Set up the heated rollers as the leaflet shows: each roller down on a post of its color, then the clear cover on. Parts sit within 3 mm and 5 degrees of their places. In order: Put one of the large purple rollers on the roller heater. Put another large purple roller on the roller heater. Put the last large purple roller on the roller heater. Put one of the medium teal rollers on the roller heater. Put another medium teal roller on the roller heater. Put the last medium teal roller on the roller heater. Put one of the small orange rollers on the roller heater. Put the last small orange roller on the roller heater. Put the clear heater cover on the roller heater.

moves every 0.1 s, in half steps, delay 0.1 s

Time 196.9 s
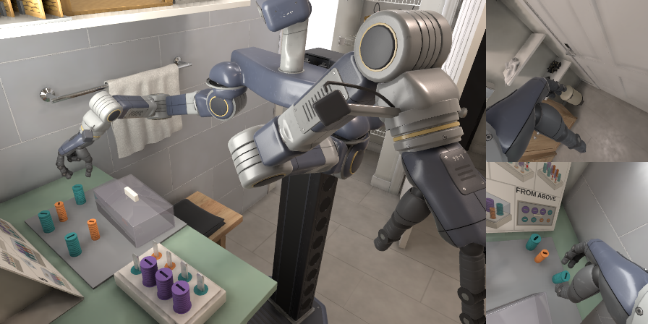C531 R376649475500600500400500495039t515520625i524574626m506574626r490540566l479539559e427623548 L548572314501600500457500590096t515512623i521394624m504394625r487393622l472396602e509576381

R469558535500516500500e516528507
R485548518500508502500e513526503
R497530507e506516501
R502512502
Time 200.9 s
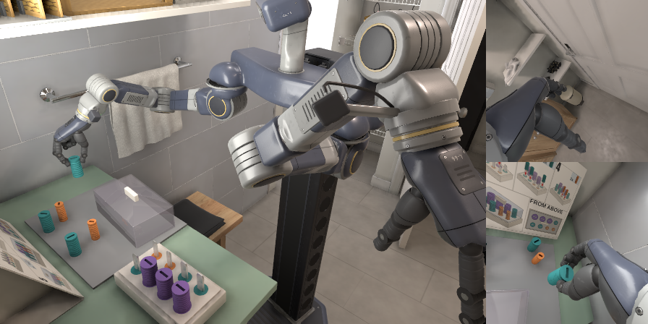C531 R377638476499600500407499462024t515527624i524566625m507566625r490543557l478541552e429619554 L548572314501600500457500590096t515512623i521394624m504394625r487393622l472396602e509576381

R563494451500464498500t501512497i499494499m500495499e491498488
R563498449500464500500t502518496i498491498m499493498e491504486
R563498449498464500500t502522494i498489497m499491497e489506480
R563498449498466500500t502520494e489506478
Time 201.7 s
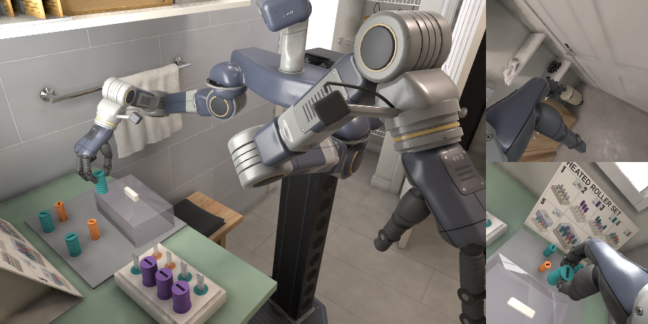C531 R404637453500600499441500419024t515527624i524566625m506566625r490543556l478542551e424620546 L548572314501600500457500590096t515512623i521394624m504394625r487393622l472396602e509576381

R563498451500464498500t501514497m500494498
R563498451500464498500t501513497m500494498
R563498449498464500500t502512497m500495498e484500454
R563498449498466500500e483496452
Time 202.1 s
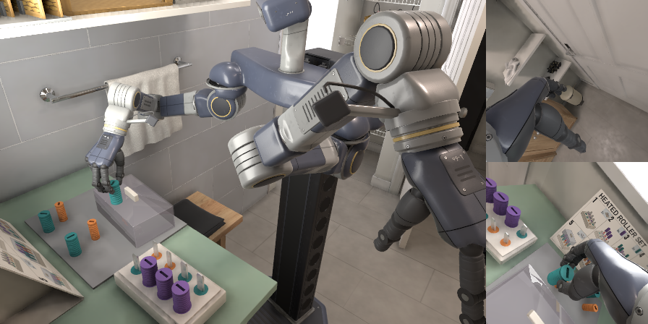C531 R418637442501600499466499406024t515527624i524566625m506566625r490543556l478542551e421620537 L548572314501600500457500590096t515512623i521394624m504394625r487393622l472396602e509576381

R563500451500466498500t501511497i498494498e485496448
R561500452500464498500e488498443
R561498450498464500500e489498441
R563498449498464500500t501516496i499491498m500494498e491496439
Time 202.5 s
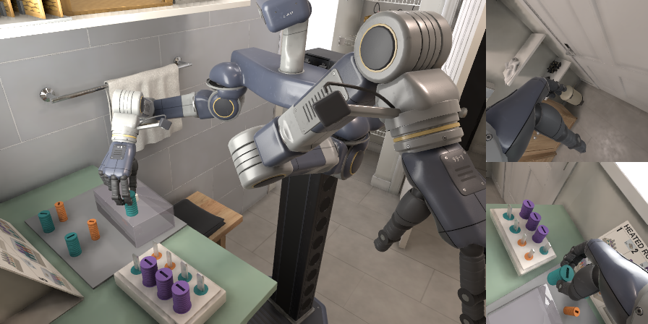C531 R432637431501600499493499400024t516527624i523566625m506566625r490543556l478542551e417619526 L548572314501600500457500590096t515512623i521394624m504394625r487393622l472396602e509576381

R563498451498464500500t502519494i499490497m500492497e494496436
R563498451500464498500t502520494i499489497e498498433
R563500451500464498500t502519494e501498430
R561500450498466498500t501518495i498490497e505496429
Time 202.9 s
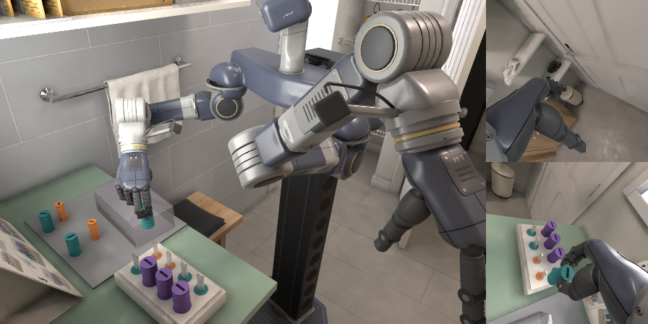C531 R445637419502600499521499402023t515527624i524566625m506566625r490543556l478542551e416618512 L548572314501600500457500590096t515512623i521394624m504394625r487393622l472396602e509576381

R561502450498466500500e509498428
R563504451498464500500t501517495m500493497e513500428
R562510454500464498500t502516496e517500429
R555522459500472498500i499491498
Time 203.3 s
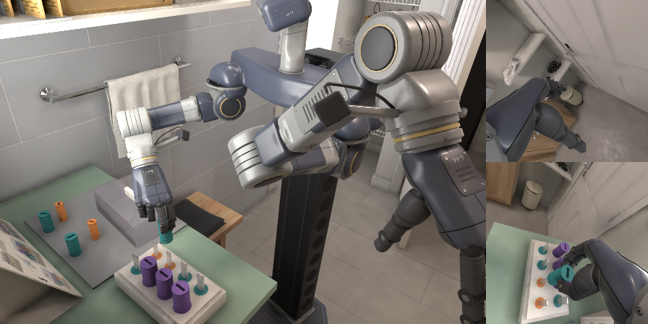C531 R459638407502600499547498412023t515527624i524566625m506566625r490543556l478542551e418617496 L548572314501600500457500590096t515512623i521394624m504394625r487393622l472396602e509576382

R544530466498480500500m500493498
R525528482498490500500t501516496
R509520496
Rt501513497i498492498m501494498
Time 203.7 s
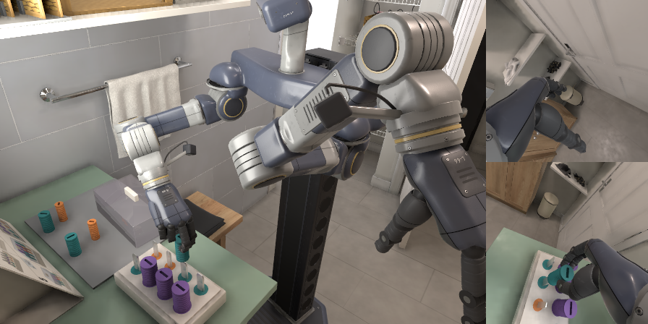C531 R468644399503600500561498421024t515527624i524566625m506566625r490543556l478542551e421620486 L549572313501600500457500590096t515512623i521394624m504394625r487393622l472396602e509576381

Rt501511497i499493498m501496498
Rt501510497i499494498
Rt501509498m500497499
Rt501511497m500496499
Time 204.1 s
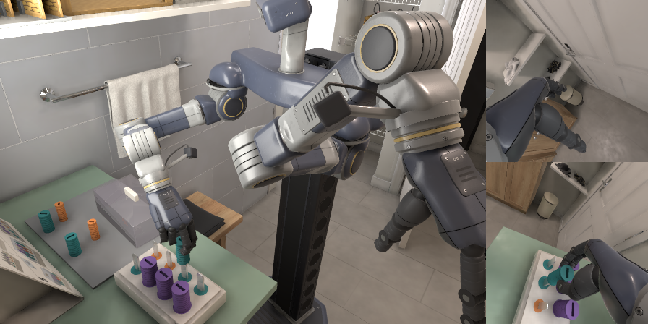C531 R468645399503600499560498420024t515527624i524566625m507566625r490543556l478542551e421621486 L548572314501600500457500590096t515512623i521394624m504394625r487393622l472396602e509576382

Rt502516496i498491498m499493498
R499500504t502520494i498489497m499491497
Rt502521494
Rt502520494
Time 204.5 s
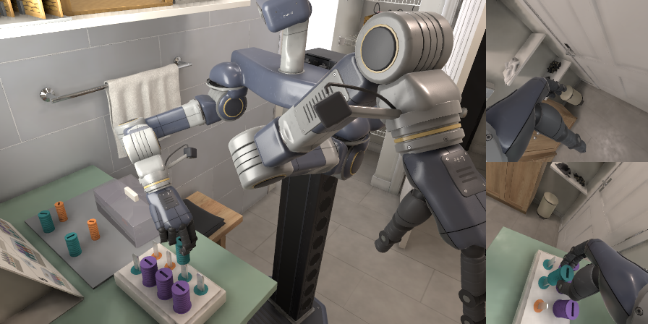C531 R468645399503600499560498420024t515527624i524566625m506566625r490543556l478542551e421621486 L548572313501600500457500590096t515512623i521394624m504394625r487393622l472396602e509576382

R501498504t502518495m500492497
hold
Rt502516496i498491498m500493498
R502502502t501515496m500494498
R502504502
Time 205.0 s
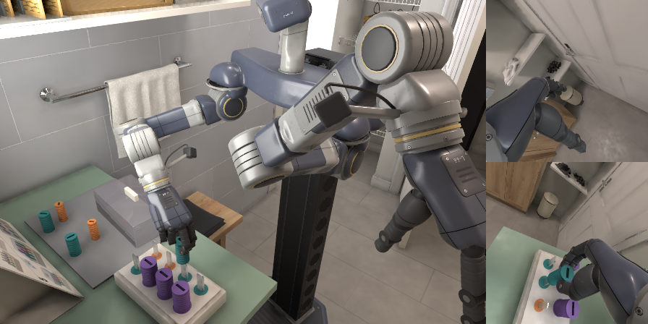C531 R468645400503600499560498420024t515527624i523566626m506566625r490543556l478542551e421621486 L548572314501600500457500590096t515512623i521394624m504394625r487393622l472396602e509576381

R502506502t501513497i499492498m501495498
R500506502t501512497
R501506504t501511498i499493498m500496499
R501508504t501510498m500496499
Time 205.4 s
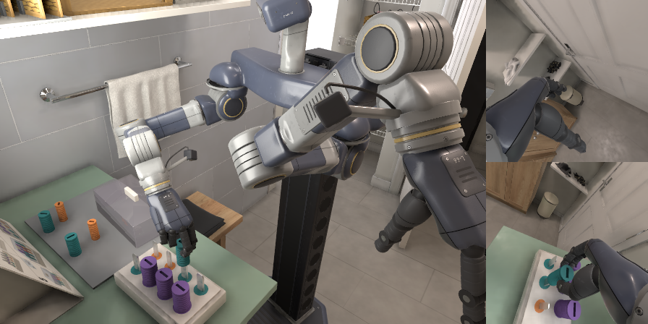C531 R468647399503600499560498420024t515527624i524566626m507566625r490543556l478542551e421622486 L548572313501600500457500590096t515512623i521394624m504394625r487393622l472396602e509576381

R500508502i499494498
R500508502t501509498m500497499
Rt501508498i499495498
R501502504i499495499
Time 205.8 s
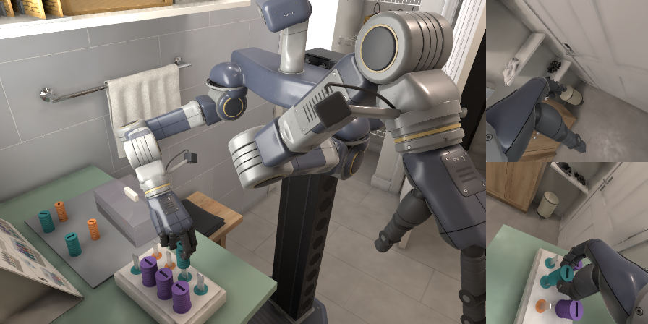C531 R468649399503600499560498420024t515526624i524566625m506566625r490543556l478542551e422623487 L548572314501600500457500590096t515512623i521394624m504394625r487393622l472396602e509576381

Rt501509498
Rt501513497i499493498m500496498
Rt502515496i499492497m500494498
R500504502500502500500t501514497i499492498
R500512502502502500500t502515496i499492498
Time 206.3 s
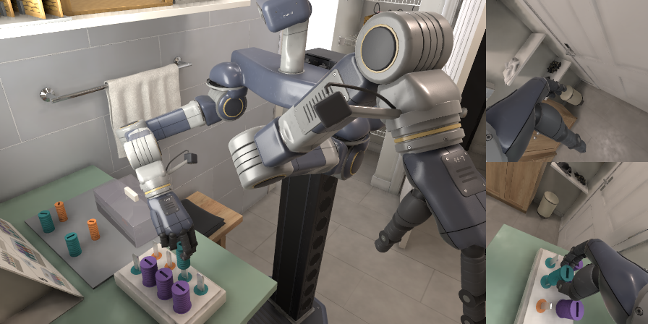C531 R468649400503600499560498420024t515527624i524566625m506566625r490543556l478542551e422623487 L548572314501600500457500590096t515512623i521394624m504394625r487393622l472396602e509576381

R500522502t502517496i499491498m500493498
R502530502502502502500t502516496e502508502
R501534504t501514496m500494498e501510506
R501532504500500500500t501512497i498493498m500495498e504516507
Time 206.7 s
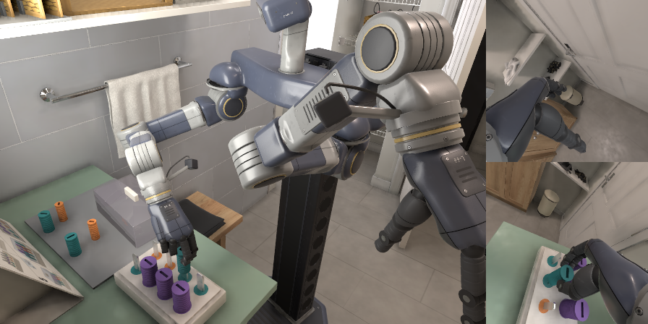C531 R468654399503600501559499419024t515527624i524566625m506566625r490543556l478542551e422625487 L548572313501600500457500590096t515512623i521394624m504394625r487393622l472396602e509576381

R501524504t501509498i498494498m500496499e503514505
R501516504t501508498m500497499
R501510504t501504499i500497499m500498499
Rt500501500i501500500m500499500
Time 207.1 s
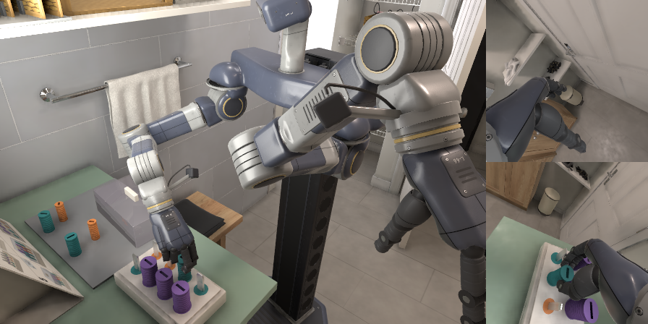C531 R468659399503600501559499419024t515527624i523566625m506566625r490543556l478542551e423628488 L548572313501600500457500590096t515512623i521394624m504394625r487393622l472396602e509576381

Rt500499500i501501500m500501500
Rt500498500i500503500m500503500
Rt500496500i500504500m500504500
Rt500496500i500504500m500505500r500499502l500499501
Ri500503500m500503500r500500504l500500503
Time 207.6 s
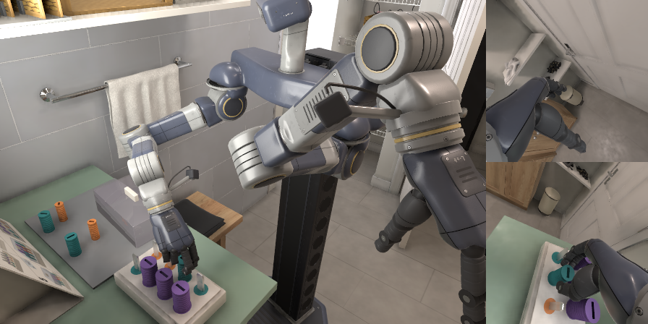C531 R468660400503600501559499419030t515524624i524569625m506569625r490543556l478542551e423628488 L548572314501600500457500590096t515512623i521394624m504394625r487393622l472396602e509576381

Rt500499500r500499504l500499504
Rr500498506
Rr500498505l501498505
Rr500499504
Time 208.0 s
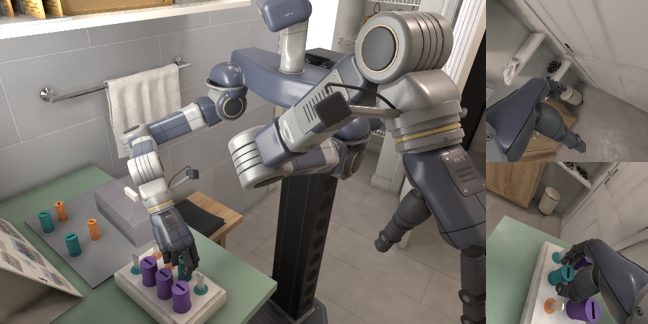C531 R468660400503600501559499419036t515521624i524572625m506572625r490542561l478541555e423628489 L548572314501600500457500590096t515512623i521394624m504394625r487393622l472396602e509576381

hold
Rr500500502l500500502
R500484502
R498458502
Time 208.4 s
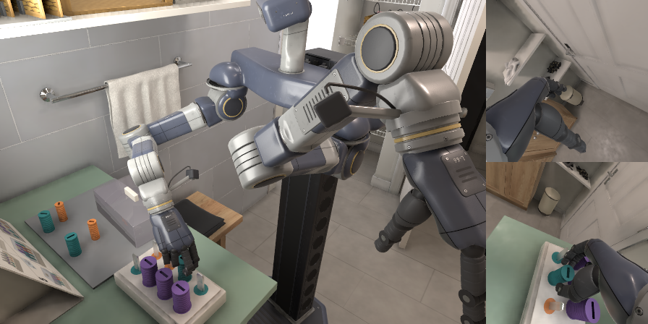C531 R468660400503600501559499419036t515521625i524572625m506572625r490540565l479539559e423628489 L548572314501600500457500590096t515512623i521394624m504394625r487393622l472396602e509576381

R484446510500502500500
R458448522500506500500
R430462536500512500500t500498500i500502500m500502500e480484547
R411480544500518500500e481492562
